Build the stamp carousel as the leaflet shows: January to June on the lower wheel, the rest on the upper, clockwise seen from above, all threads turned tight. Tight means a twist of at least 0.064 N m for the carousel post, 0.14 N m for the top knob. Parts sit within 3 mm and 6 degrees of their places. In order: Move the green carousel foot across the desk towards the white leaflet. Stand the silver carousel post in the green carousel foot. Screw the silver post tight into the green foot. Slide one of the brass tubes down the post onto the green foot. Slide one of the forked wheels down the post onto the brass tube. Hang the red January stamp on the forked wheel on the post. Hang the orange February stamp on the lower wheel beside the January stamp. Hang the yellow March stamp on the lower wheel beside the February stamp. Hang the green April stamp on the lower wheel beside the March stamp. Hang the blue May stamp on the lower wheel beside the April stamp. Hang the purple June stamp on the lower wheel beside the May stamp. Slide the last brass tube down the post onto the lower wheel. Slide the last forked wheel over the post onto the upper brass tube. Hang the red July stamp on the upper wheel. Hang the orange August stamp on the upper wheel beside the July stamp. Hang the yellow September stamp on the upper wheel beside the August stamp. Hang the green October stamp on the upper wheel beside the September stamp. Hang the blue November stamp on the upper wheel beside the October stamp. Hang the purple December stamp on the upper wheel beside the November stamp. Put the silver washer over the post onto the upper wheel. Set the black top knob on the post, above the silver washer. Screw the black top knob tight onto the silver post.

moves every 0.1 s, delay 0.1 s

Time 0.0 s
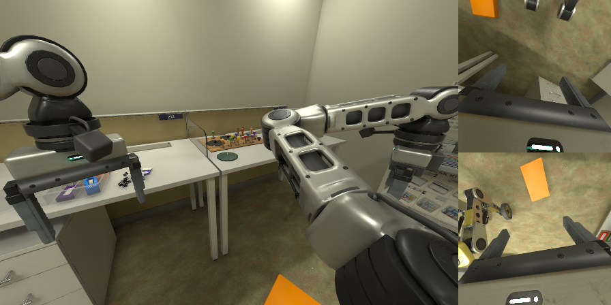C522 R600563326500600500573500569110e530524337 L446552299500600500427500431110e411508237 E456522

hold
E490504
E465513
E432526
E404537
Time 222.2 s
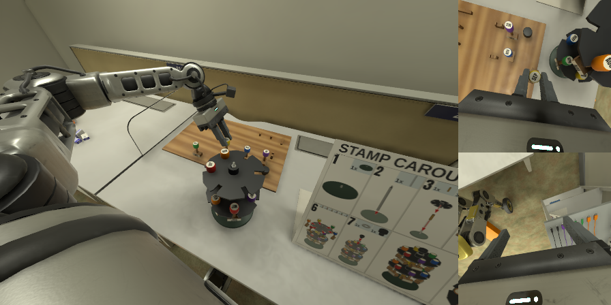C545 R622555155500600500585500447110e615515225 L501584343543588478454501411023e413536321 E531545

L535477474500517500500
L531480476500516500500
L524484479500514499500
L510490481500511499500
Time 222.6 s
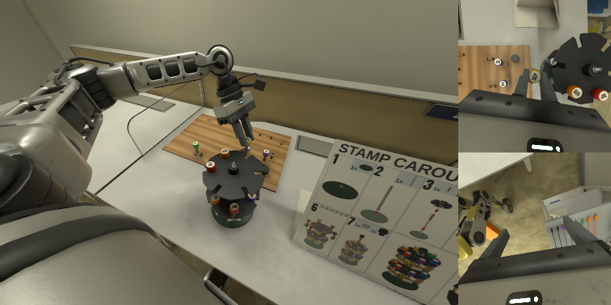C544 R622555155500600500585500447110e615515225 L515575331535588468433500426023e427534329 E531545

L499495482500508500500
L494498486
L495499492499502500500
L497500497
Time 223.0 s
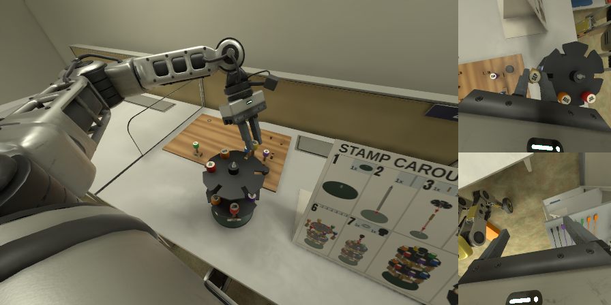C544 R622555155500600500585500447110e615515225 L517572324532588464425500434023e430533329 E531545

L499500499500500500500
hold
hold
hold
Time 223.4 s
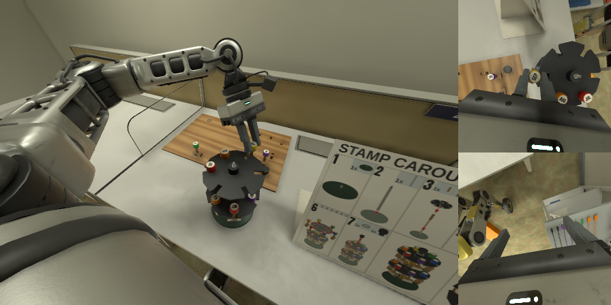C545 R622555155500600500585500447110e615515225 L516572323531588464424500435023e429534329 E531545

L499501499
L497501496
L494501492
L492501489e489496497
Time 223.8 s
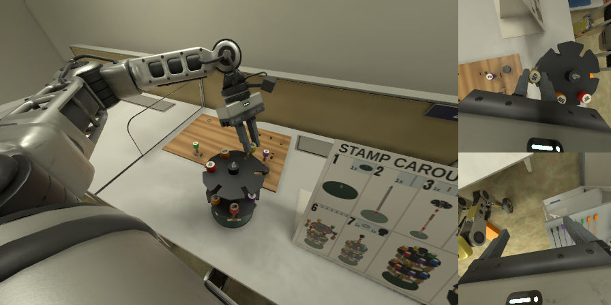C545 R622555155500600500585500447110e615515225 L515572322532588464424500435023e428534329 E531545

L491502489
L492502491
L493501495
L492500499499502500500
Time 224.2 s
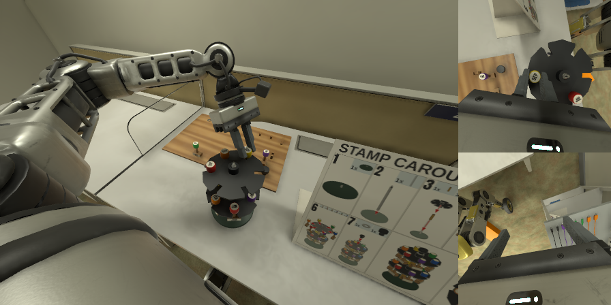C545 R622555155500600500585500447110e615515225 L512573317532588464424500435023e424533327 E531545

L490500503499504500500
L487500505500506500500
L483500505501507500500
L480500503500508501500
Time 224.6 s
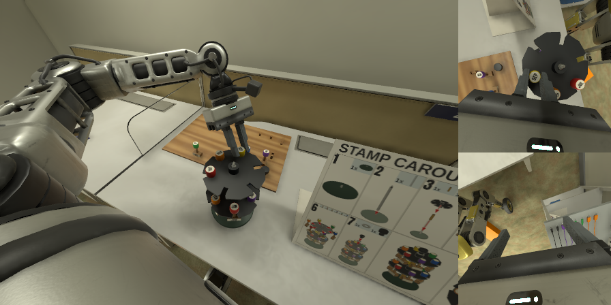C545 R622555155500600500585500447110e615515225 L507573319529588461420500440023e421533326 E531545

L479500500500508501500
L480500497500508500500
L481500494500508500500
L482500491500508500500
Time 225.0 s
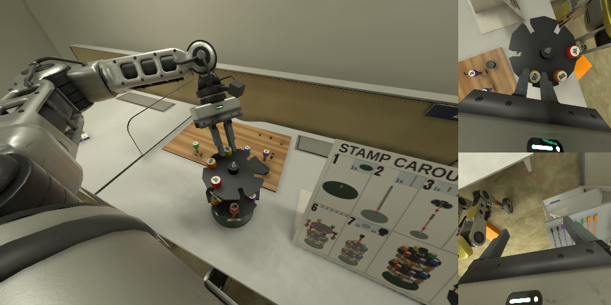C545 R622555155500600500585500447110e615515225 L498573318524588459414500450023e416533323 E531545

L484500488500508500500
L485500485500508500500
L488500483500508500500
L491500483500508501500
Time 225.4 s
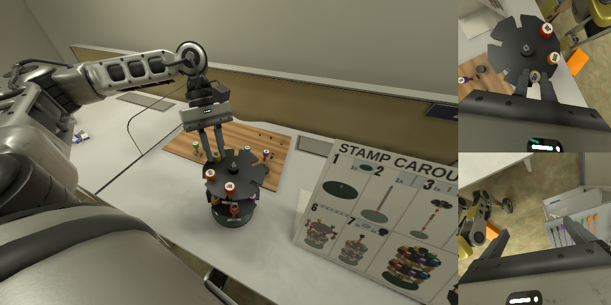C545 R622555155500600500585500447110e615515225 L491573313519588456408501460023e411533320 E531545

L494500483499507501500
L497500484499506500500
L499500488500505500500
L500501492500503500500
